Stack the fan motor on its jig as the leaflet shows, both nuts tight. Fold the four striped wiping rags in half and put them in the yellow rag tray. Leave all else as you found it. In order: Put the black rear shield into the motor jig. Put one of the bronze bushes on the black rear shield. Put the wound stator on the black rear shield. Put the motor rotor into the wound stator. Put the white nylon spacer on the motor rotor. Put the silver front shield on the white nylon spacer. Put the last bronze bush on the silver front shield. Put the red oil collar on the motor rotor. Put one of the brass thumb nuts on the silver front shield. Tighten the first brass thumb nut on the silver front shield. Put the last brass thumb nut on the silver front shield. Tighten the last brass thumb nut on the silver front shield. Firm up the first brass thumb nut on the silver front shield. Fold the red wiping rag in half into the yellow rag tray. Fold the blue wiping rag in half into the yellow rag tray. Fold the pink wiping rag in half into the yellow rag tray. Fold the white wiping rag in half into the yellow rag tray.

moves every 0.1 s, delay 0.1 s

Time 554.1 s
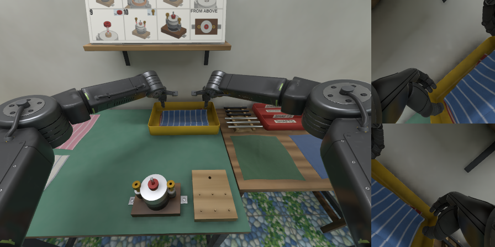C541 R524590394500598521498479598032t513517605i518562605m504562605r490562602l477563592e574540304 L475589393500598521501521402032t513483604i518438605m503438605r489438602l477436592e424548304 E500540

R493500496t500498500i500502500m500503500r500503500l500503500 L493500496499500500500t500503500i500497500m500497500r500497500l500497500
R485500493499500500500t500492500i500508500m500508500r500509500l501506500 L485501493t500509500i500492500m500491500r500491500l500491500
R473501489498500500500t500486500i500513500m500513500r500513500l501511500 L474502490498500500500t500514500i500486500m500486500r500486500l500487499
R465501486497500500500t500483500i500517500m500517500r500516500l500513498 L465502487497500500500t500518500i500483500m500483500r500483500l500485497
R460502484497500500500t500483500i500516500m500516500r500515499l500513497 L459502485497500500500t500516500i500486500m500485500r500485500l500488496
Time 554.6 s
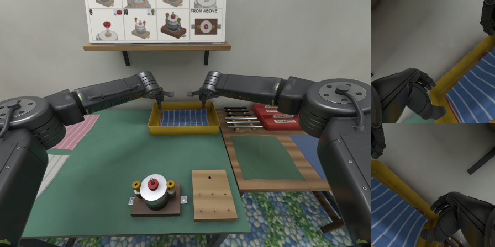C541 R519590392500598520498480598051t513508605i518571605m503571605r490572603l477572592e572540305 L470590391499598520501520402052t513493605i518428606m503428605r489428602l477425592e420548303 E500540

R458503483497500500500r500511499 L457502484496500500500i500490500r500490500
R457503482497500500500m500505500l500505498 L457503484e469500483
R457503482497500500500r500502500l500503499 L457503484496500500500i500499500e470498481
R457503482497500500500 L457503484
R457502482497500500500 L457502483496500500500
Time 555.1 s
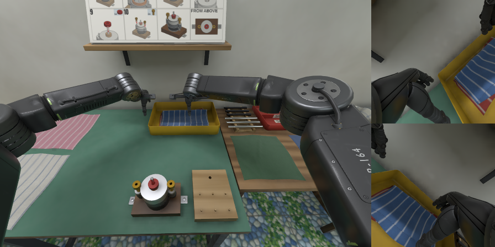C541 R503591386500599516498484599078t513494605i518585605m503584605r490585602l477584588e563539307 L454591385500599516501516401078t513506604i518416606m503416605r489415602l477416588e408548297 E500540

R457503482497500500500 L457502483496500500500
R459502483497500500500 L458502484
R465502485497500500500 L465502486497500500500
R473501488 L473502489
R483501492 L484501493
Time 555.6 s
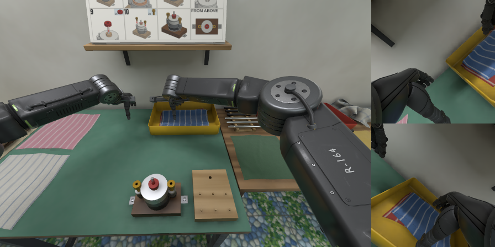C541 R488592380500599511499489599078t513494605i518585605m503585605r490585602l477583588e551540307 L438592380500599512501512401078t513506604i518416606m503416605r489415602l477416588e397549288 E500540

R492500495
hold
hold
hold
hold
B500504500
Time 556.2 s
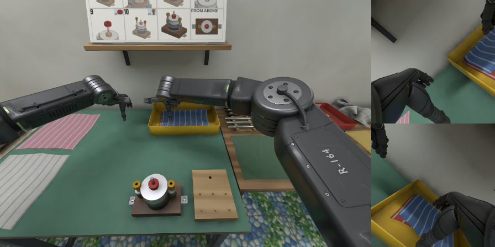C541 R484593378500599511499489599078t513494605i518585605m503585605r490585602l477583588e547540307 L435593379500599511501511401078t513506604i518416606m503416605r489415602l477416588e395549286 E500540

B500511500
B499520500
B499528500
R498499498500500500500 B499536500
B499543500
